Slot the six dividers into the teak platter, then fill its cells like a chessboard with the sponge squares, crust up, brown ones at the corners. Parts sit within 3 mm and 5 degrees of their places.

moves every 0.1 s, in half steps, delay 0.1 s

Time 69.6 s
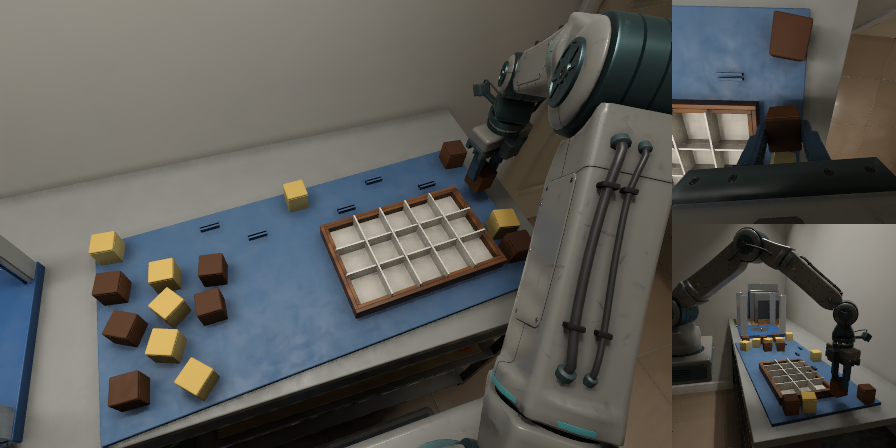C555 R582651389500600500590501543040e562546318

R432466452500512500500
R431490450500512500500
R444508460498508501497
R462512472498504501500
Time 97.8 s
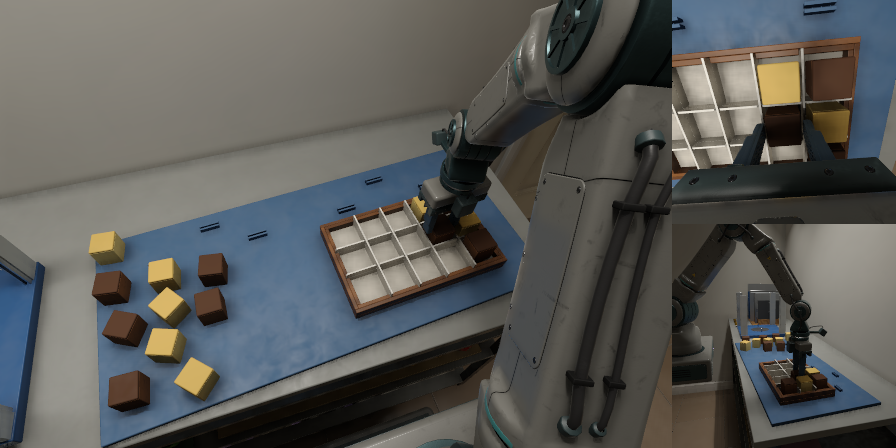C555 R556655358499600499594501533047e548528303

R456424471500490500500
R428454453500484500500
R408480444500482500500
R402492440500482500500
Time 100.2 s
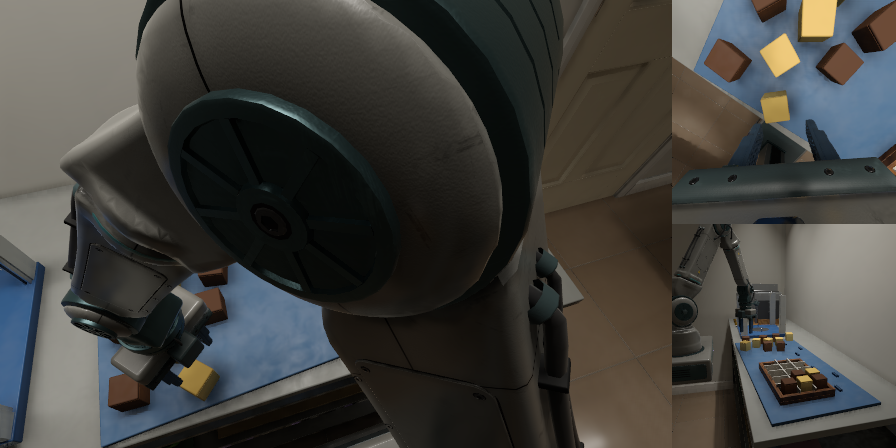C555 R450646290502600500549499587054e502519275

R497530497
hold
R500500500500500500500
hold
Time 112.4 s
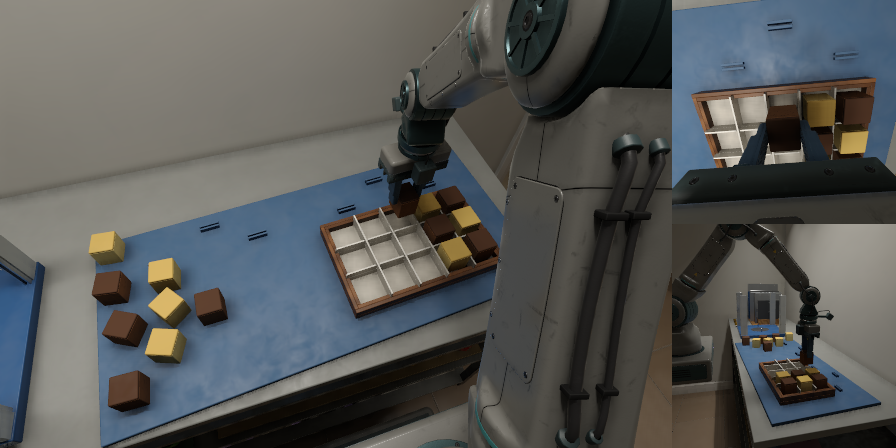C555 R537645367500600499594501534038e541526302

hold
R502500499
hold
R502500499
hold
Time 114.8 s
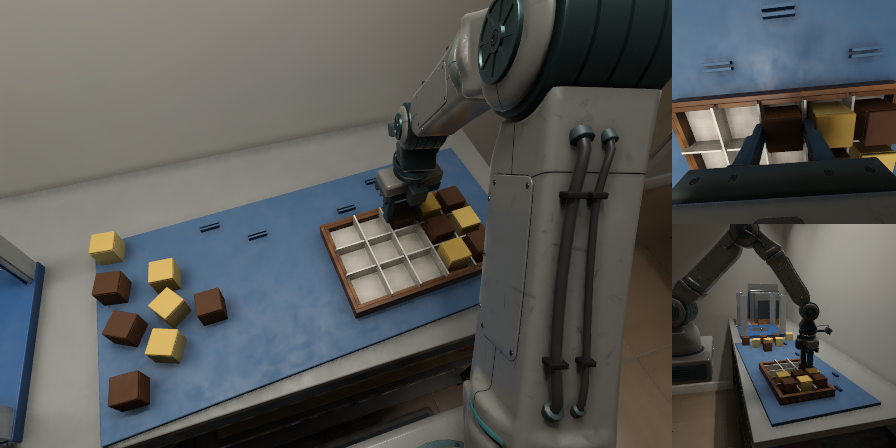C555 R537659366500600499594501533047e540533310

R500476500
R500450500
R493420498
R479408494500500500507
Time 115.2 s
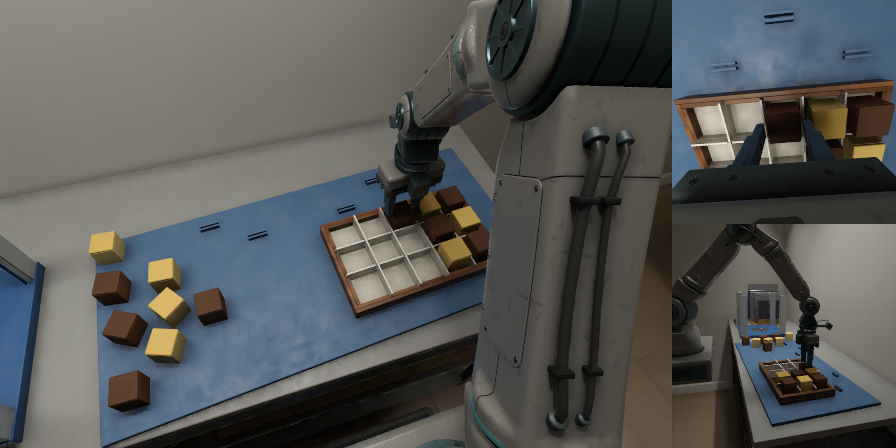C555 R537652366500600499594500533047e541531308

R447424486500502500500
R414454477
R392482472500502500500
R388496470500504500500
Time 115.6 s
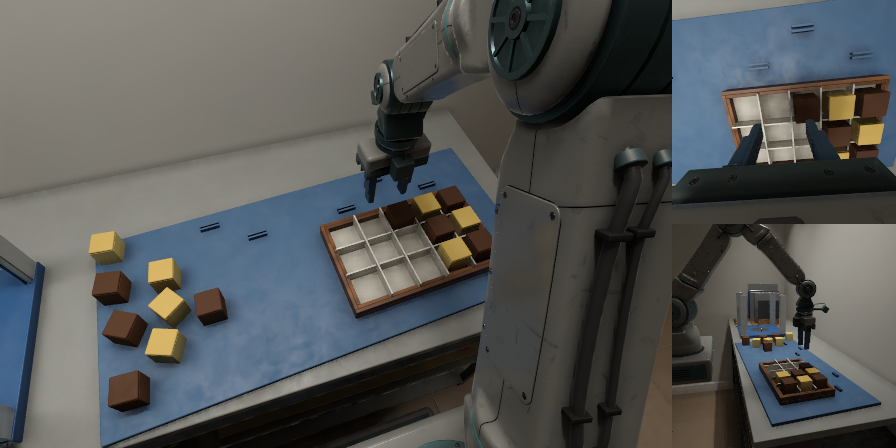C555 R524639363500600499595500532054e536523298

R389500469
R391500470500502500500
R389500472500502500500
R388500470500504500500
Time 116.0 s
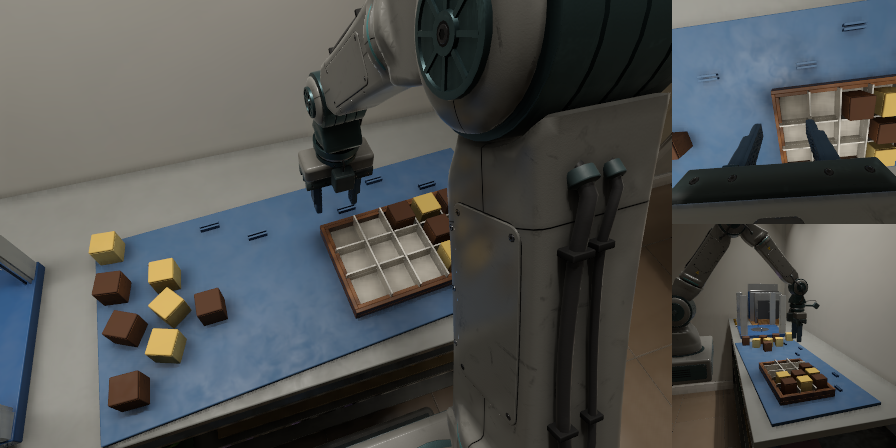C555 R501639357501600500595500530054e526522295

R389500469
R389500469498502501500
R391500470498504501500
R389500472
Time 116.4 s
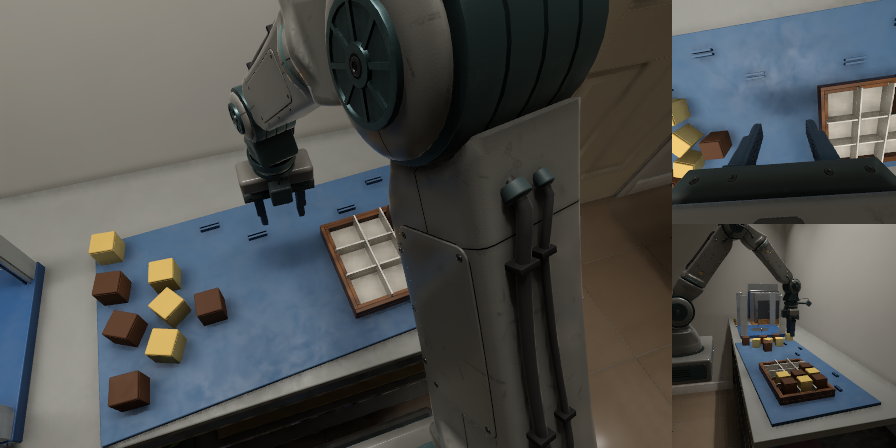C555 R481639351501600499596499529054e515524293

R388500470500502500500
R388500470501502502500
R389500469501504502500
R391500470
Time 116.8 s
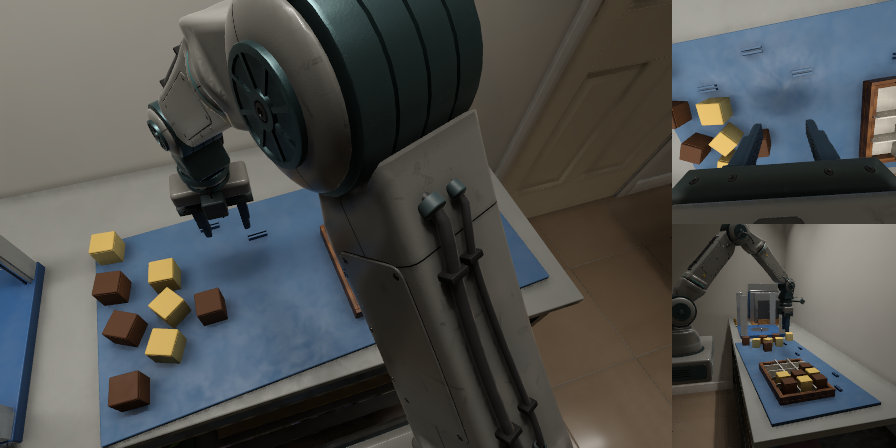C555 R455639344501600499597500526054e504527292

R391506470500502500500
R394516471500502500500
R407542475500502500500
R427564480501502502500
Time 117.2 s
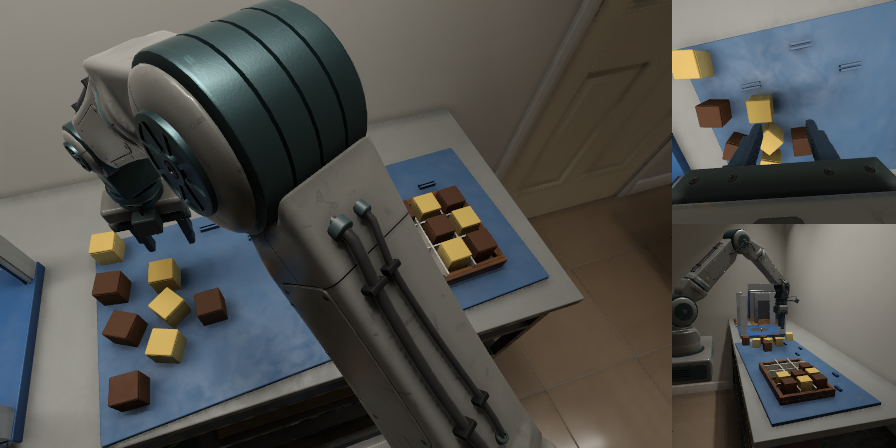C555 R435640339501600499597499524054e491534291

R457570489501502502500
R481556495
R496532498500502500500
R500512500
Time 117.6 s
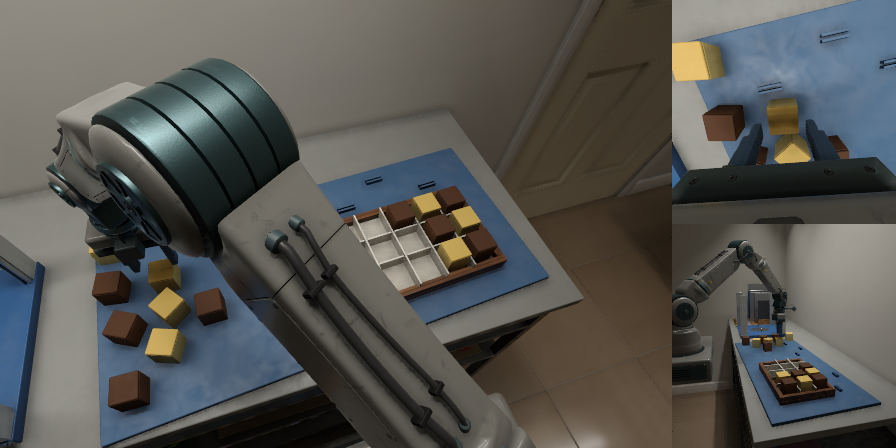C555 R424654336501600500597499523054e482543293

hold
hold
hold
R500518500500500500497
R500536500e496518514
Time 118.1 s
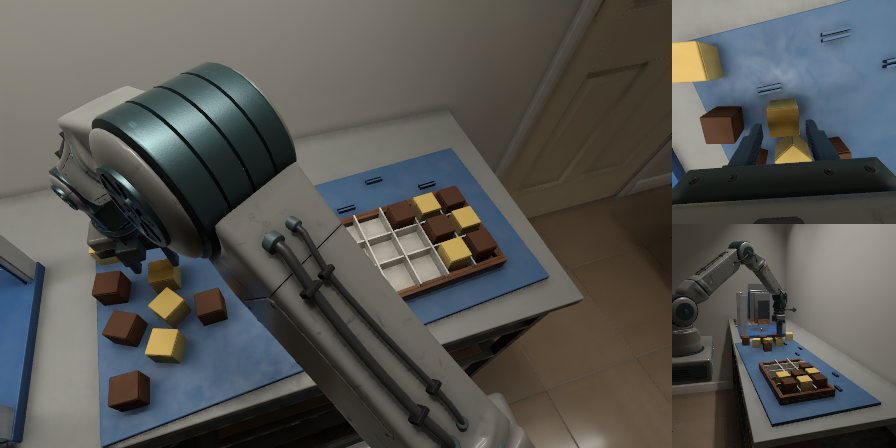C555 R424654336501600500598499522054e481544294

R500542500
R501534502500500500497
R500518500
R500508500501500502497
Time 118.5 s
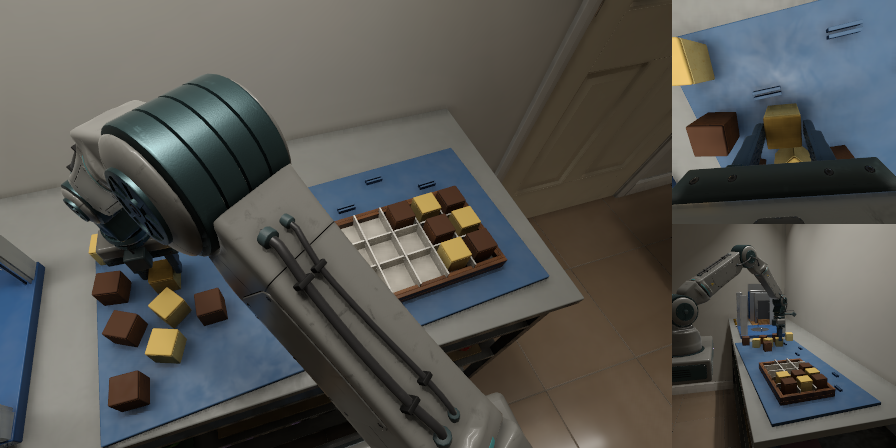C555 R424662336501600500598499522048e480548296

R500500500
R502498499500500500497
R500498500
R500500500500500500497
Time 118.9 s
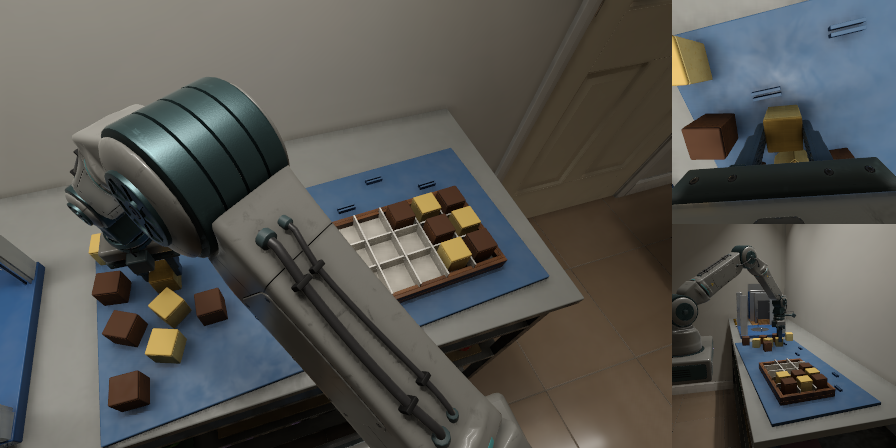C555 R424663336501600500598499522044e479548296

R500496500
R500478500
R503456500500500500497
R511428501
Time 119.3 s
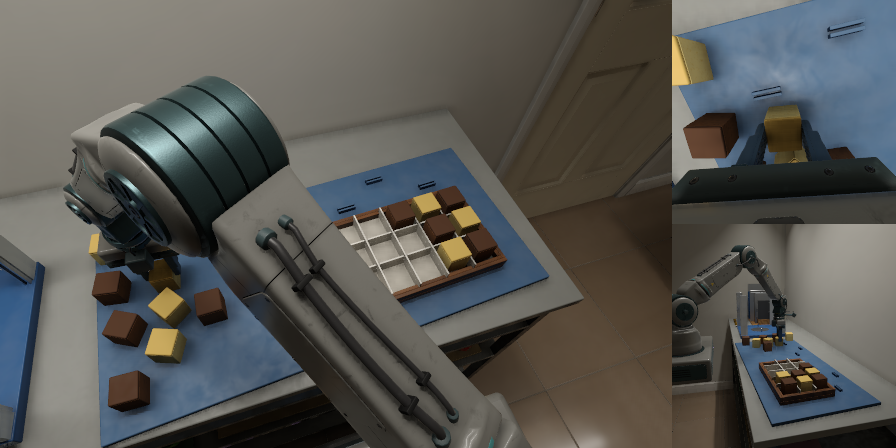C555 R424661336501600500598499522042e480547296

R523410502500498500500
R549418506500498500497
R579442511499498498500
R598470516499498498500
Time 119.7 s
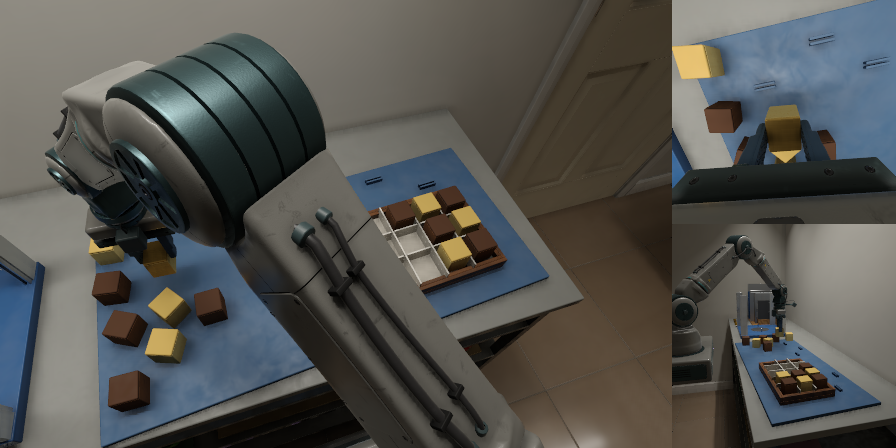C555 R427647336501600500597499523040e487537292

R606490516500496500500
R608500515
R609500517500498500497
R609498517
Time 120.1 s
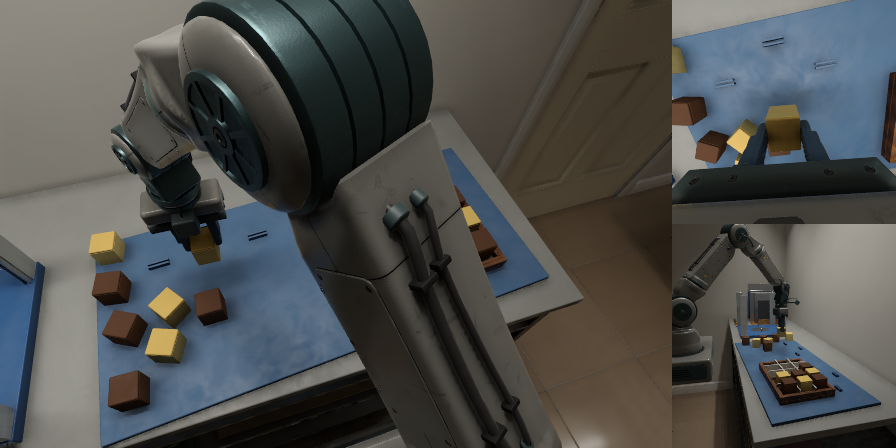C555 R451641339501600500597499525039e500528291

R611500515499496498500
R609500514
R608500515500498500500
R608498515500498500500
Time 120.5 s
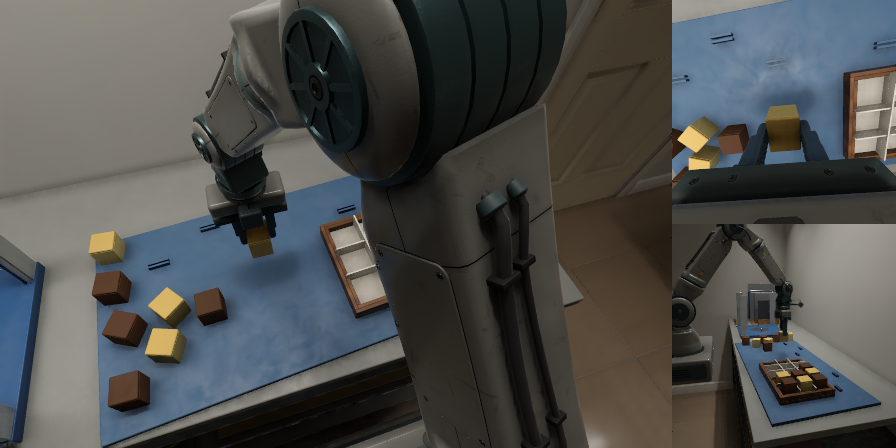C555 R474641343501600500596499527038e512523291

R609498517500496500500
R609500517
R608500515499498498500
R608500515499498498500
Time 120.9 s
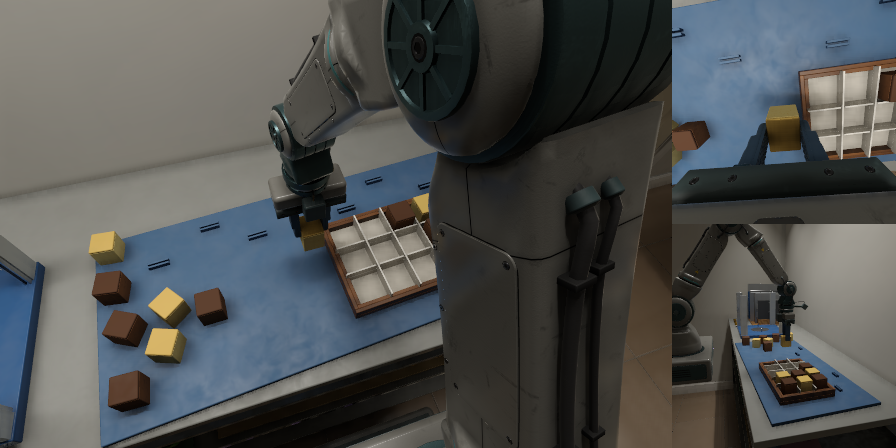C555 R496641346500600500596500529038e523520290

R609500517500496500500
R611500515
R609500514500498500500
R607502514499498498500
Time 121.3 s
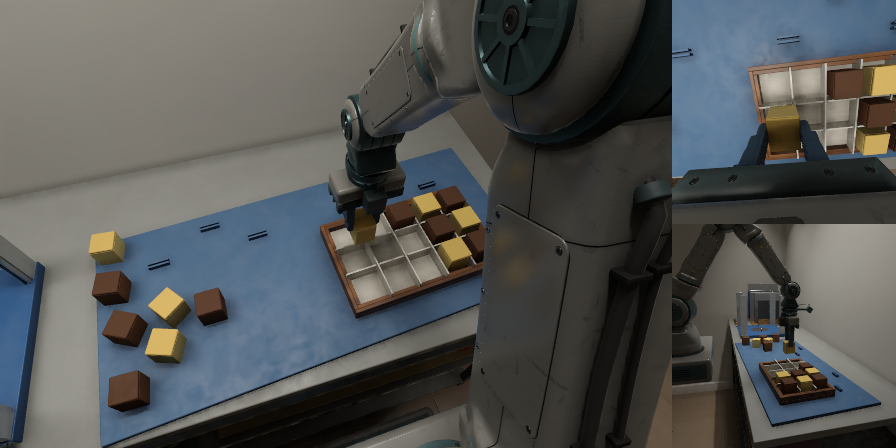C555 R519641349500600500595500531038e533519291

R602508515499498498500
R580516512500498500500
R552520507
R524512504
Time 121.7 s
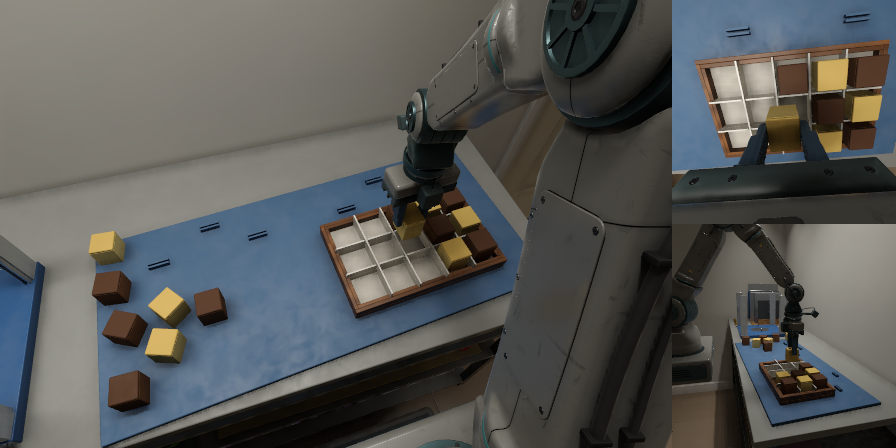C555 R539643352499600499594501533038e541520293

R507504502
hold
hold
R500520500
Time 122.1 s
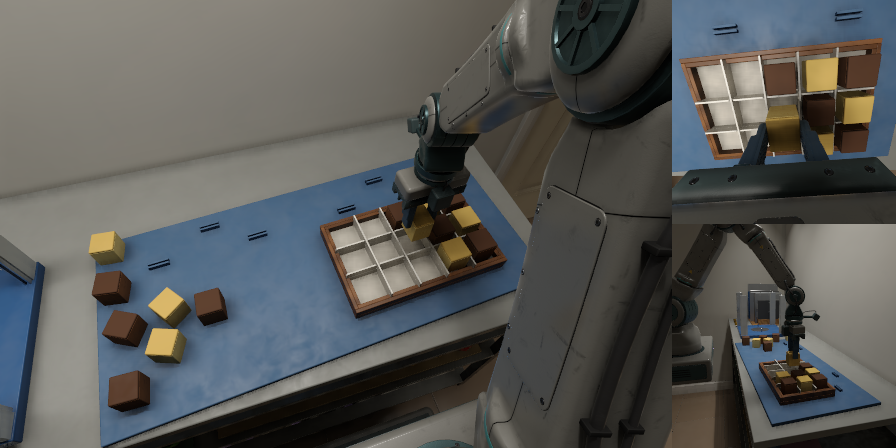C555 R542645353500600499594501533038e542521294

R500540500
R500556500499498498500
R500556500
R499546498
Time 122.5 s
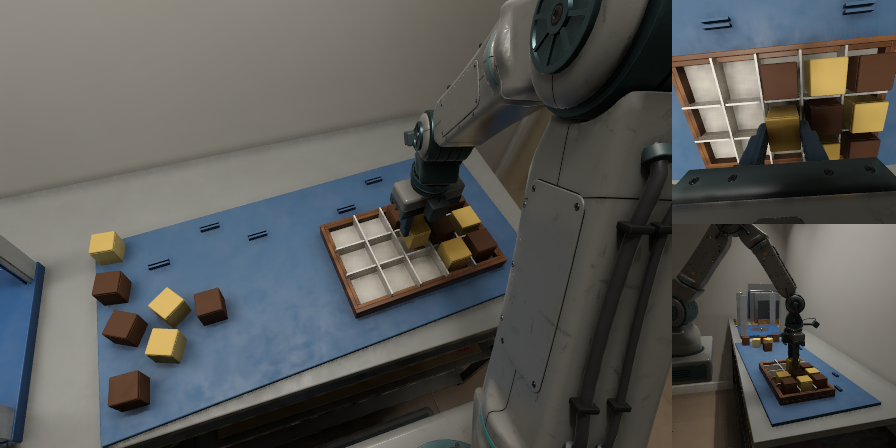C555 R542653353500600499594500534038e542524299

R500532500501500502509
hold
R500504500
hold
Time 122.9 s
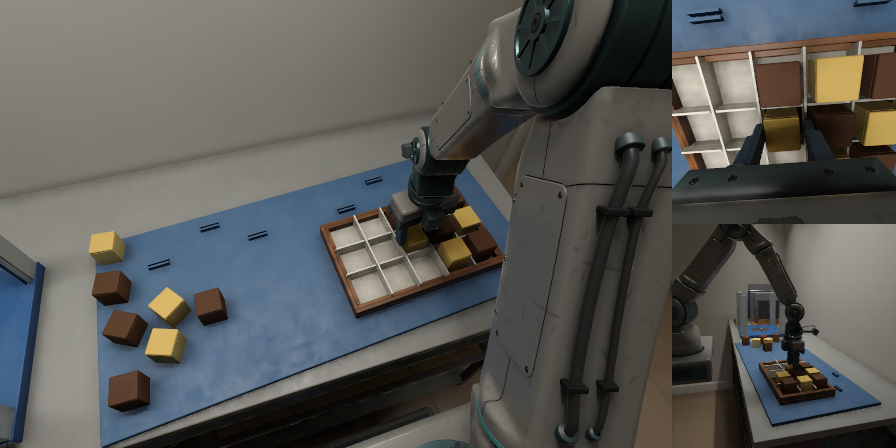C555 R542659353499600499594501534047e543528304

hold
hold
R500478500
R500454500
R496424498
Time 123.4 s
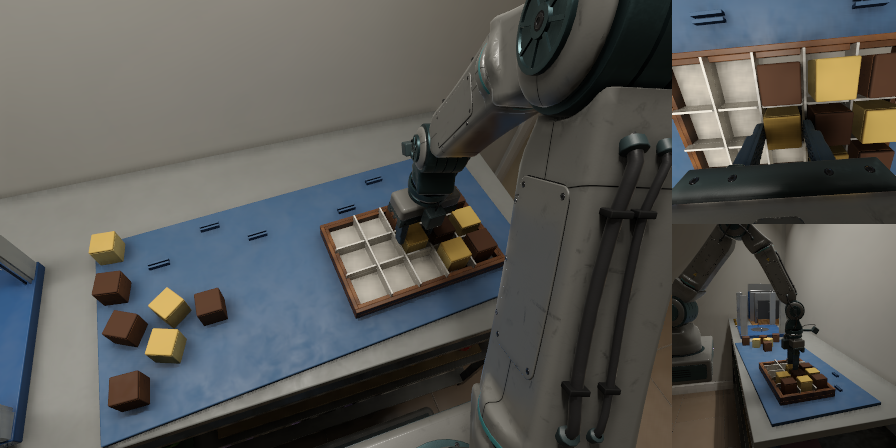C555 R542656353499600499594501534047e543527303

R485412494500500500507
R453424484
R423450472
R404476468
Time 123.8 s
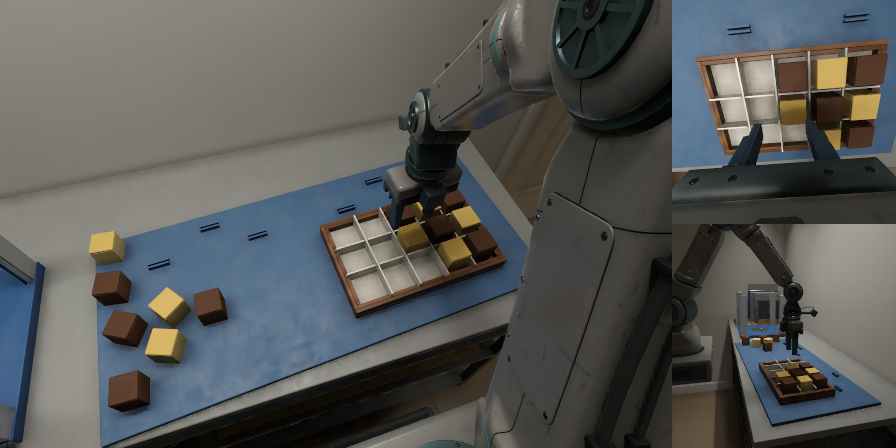C555 R536641350500600500594500534054e541519291

R397492465500502500500
R397500465
R396502464
R396500464
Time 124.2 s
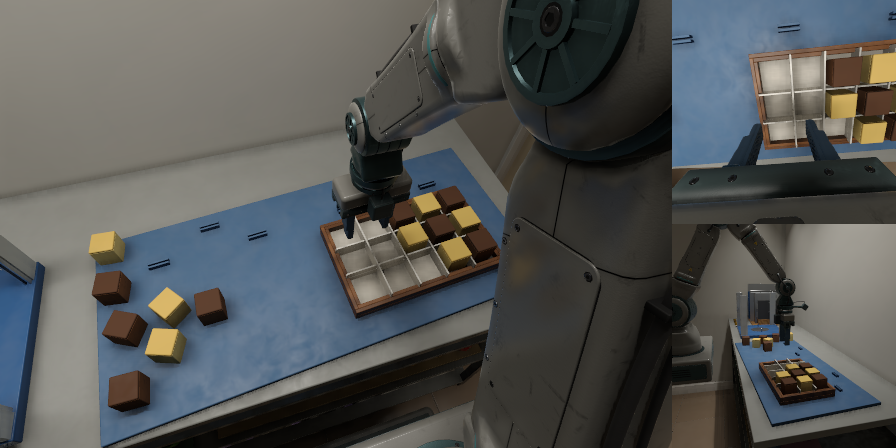C555 R515639343500600500594500533054e532516285

R396500464498502501500
R396500464
R396500464500502500500
R396500464
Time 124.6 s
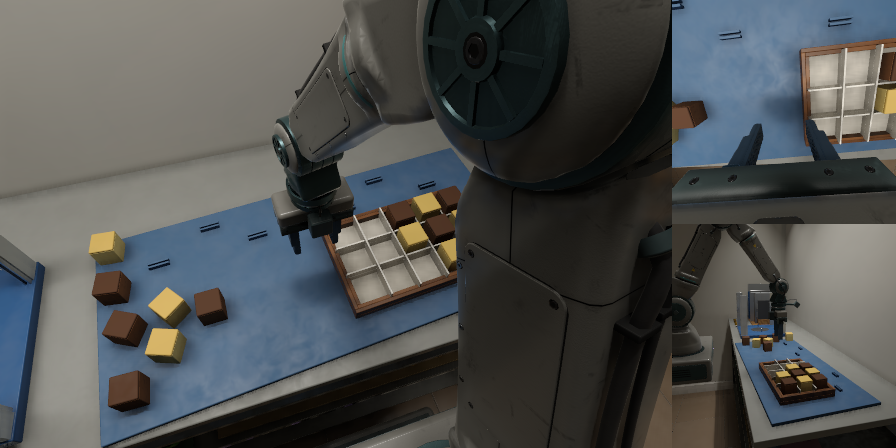C555 R496639337500600499595500532054e524516283

R396500464
R396500464
R396500464
R397508463500502500500
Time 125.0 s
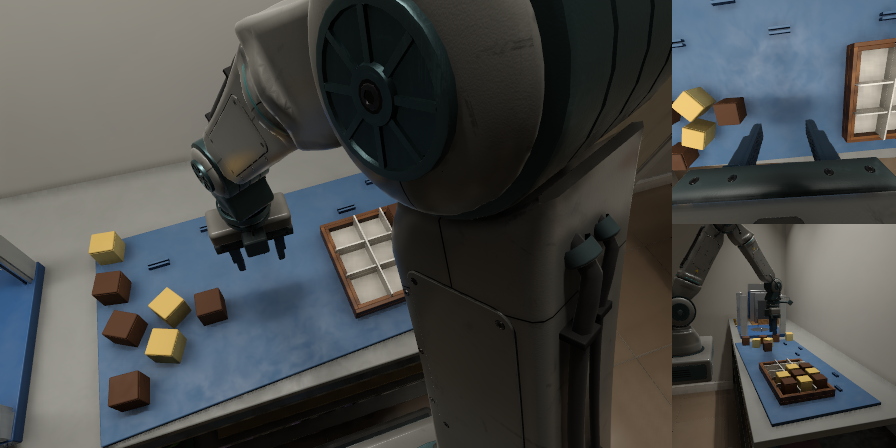C555 R474639329501600500595499532054e514518282

R401518464
R415544472
R434566479
R461568488
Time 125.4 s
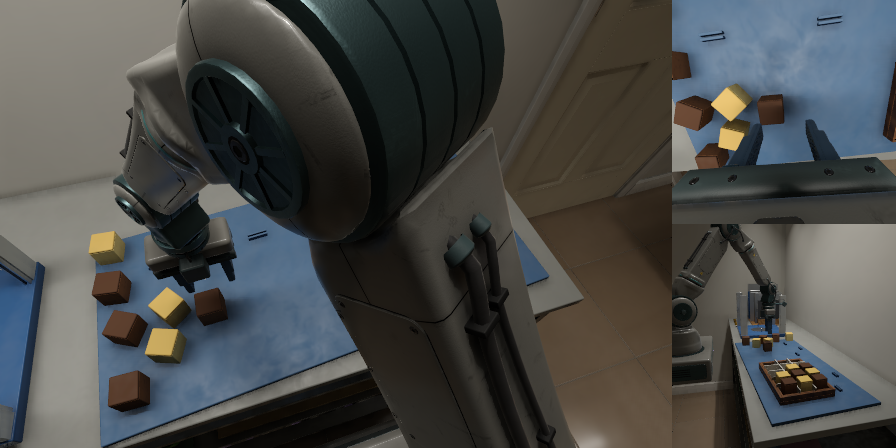C555 R452645321501600500595499531054e502523283

R484554493e473528524
R497528497
hold
R501500502
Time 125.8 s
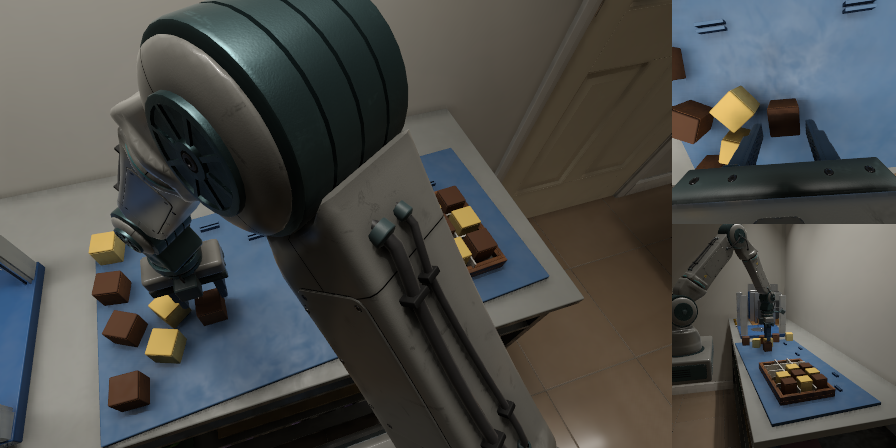C555 R448654320501600500595499531054e495529288

R501500502500502500500
hold
hold
R500518500500500500497
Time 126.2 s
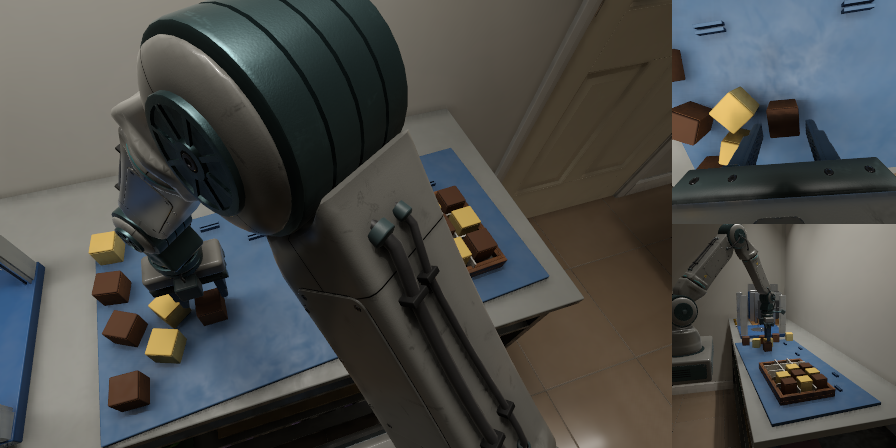C555 R448654320501600500595499530054e495529288

R500536500
R500542500500498500497
R500532500
R502518499500500500497
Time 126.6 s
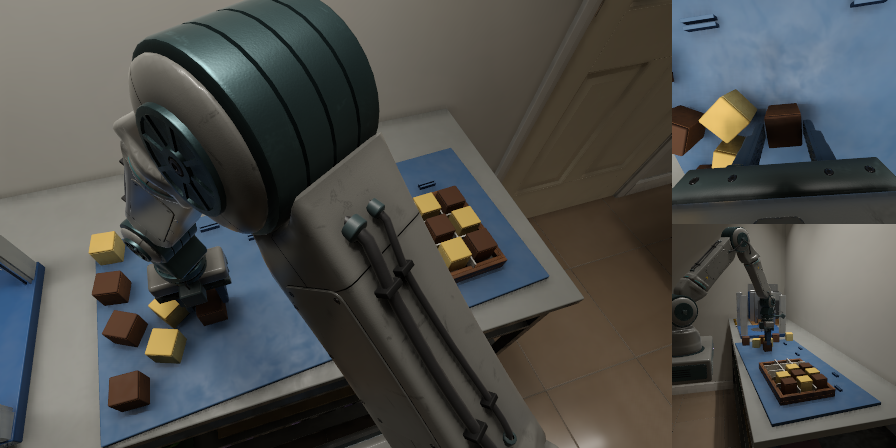C555 R448661320501600500595499531048e493532290

hold
R500500500500500500497
R500500500
R500500500500500500497
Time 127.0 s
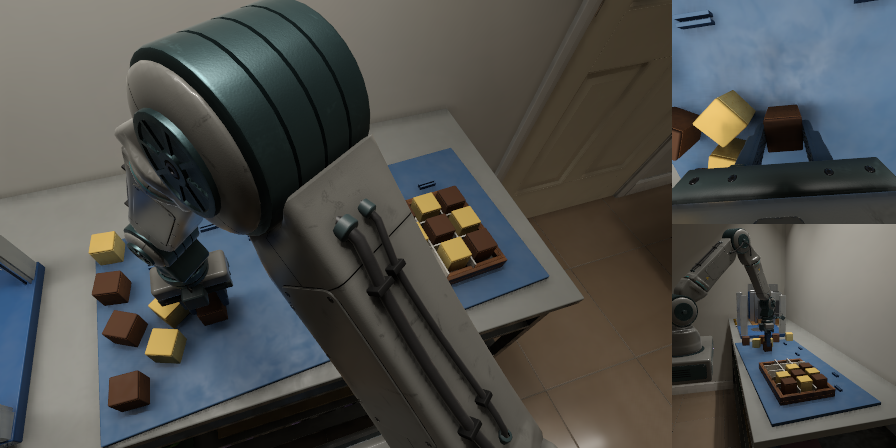C555 R449663320501600500595499530043e492533291

hold
R500496500
R500478500500500500497
R503454500
R511424501
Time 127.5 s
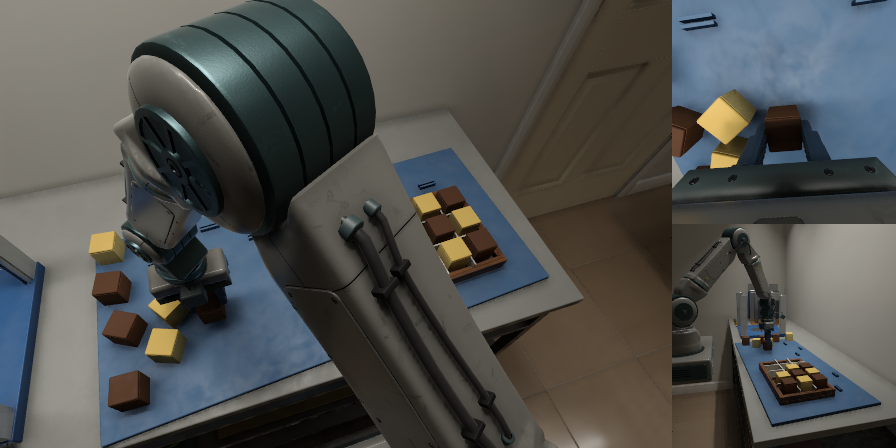C555 R448660320501600500595499530041e492532290

R527408504500500500497
R556420511
R582446515500498500500
R602474520
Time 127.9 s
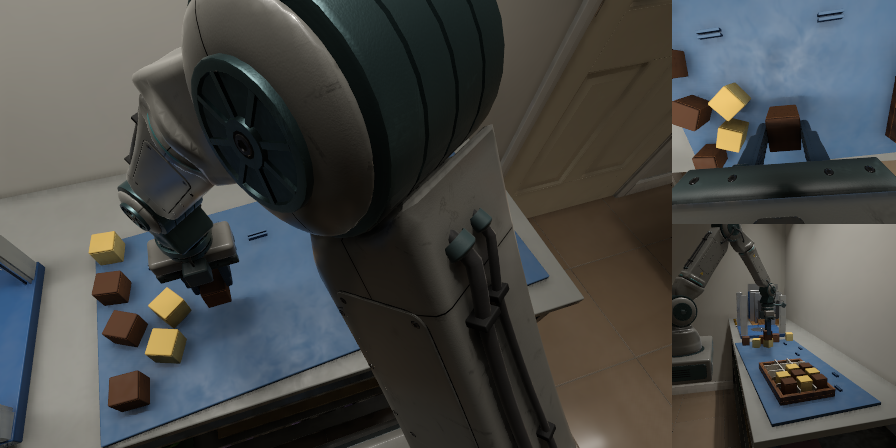C555 R457643321501600500595499530039e503523284

R610490521
R613498521499500498497
R611500523
R610500521500498500500
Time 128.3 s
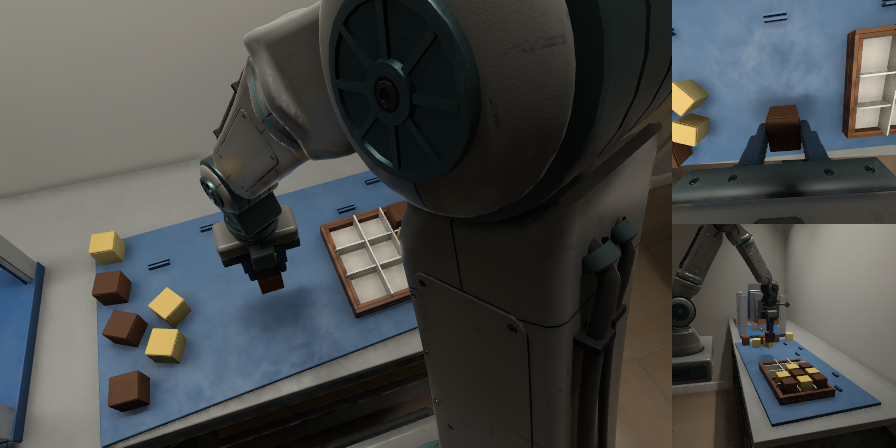C555 R479641326501600500595499531038e515517281

R611500523
R613500521
R613500521
R610500521
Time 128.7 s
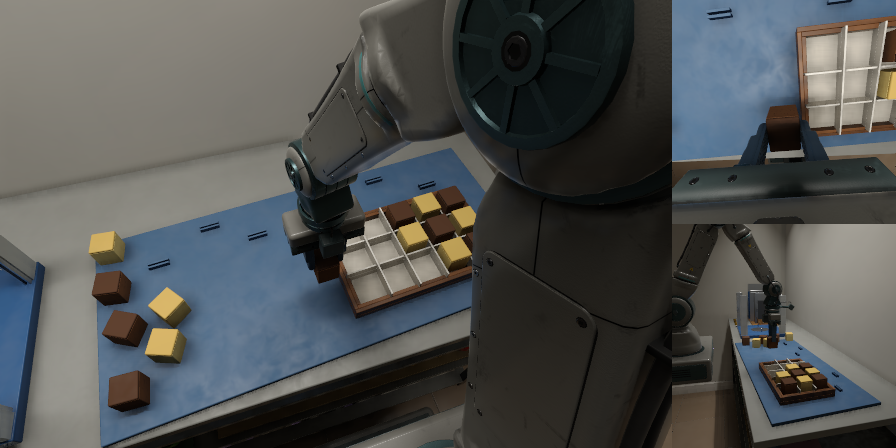C555 R502641330500600500595500532038e526515281

R611498523500498500500
R613500521
R612500520
R610504521
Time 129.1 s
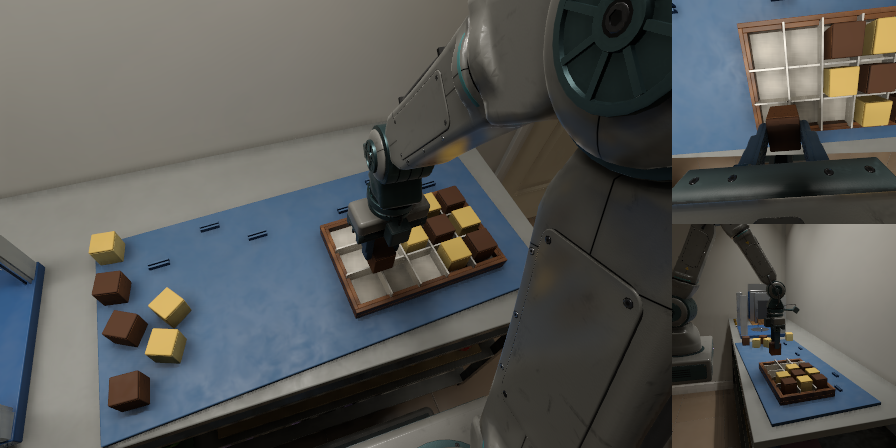C555 R526641335500600500594501533038e535514281

R605508520
R582514515
R554518510
R527514504
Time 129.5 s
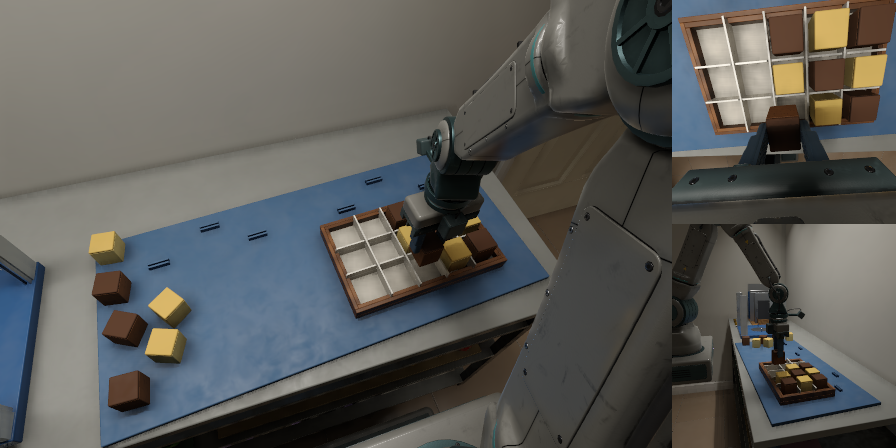C555 R545643339499600499594501533038e543515284

hold
hold
hold
hold
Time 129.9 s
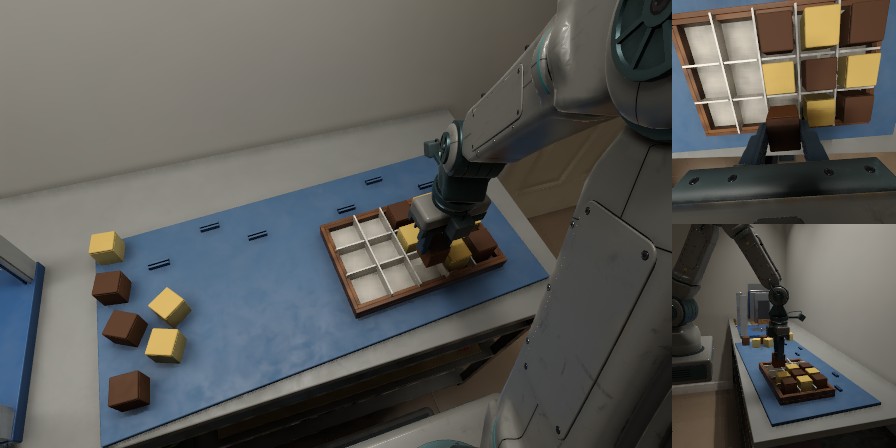C555 R547645339500600500594500533038e544516286

R500520500
R500540500
R500556500
R500558500
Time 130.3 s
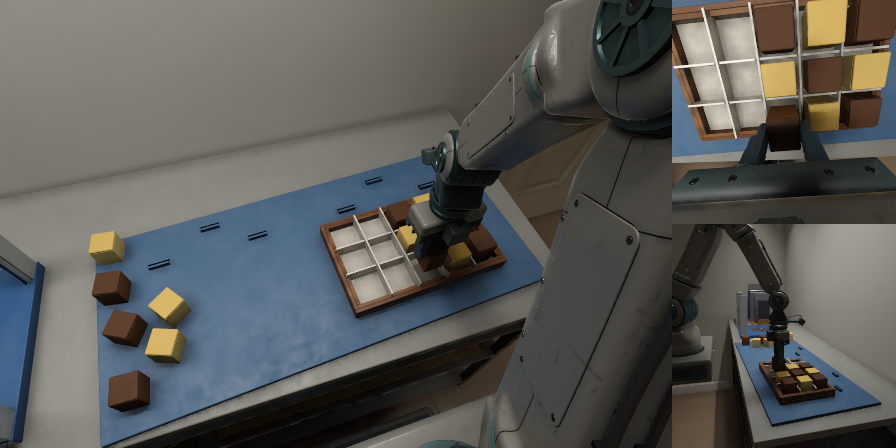C555 R547649339500600500594500533038e544518289

R500546500
R500530500500498500509
R500514500
hold
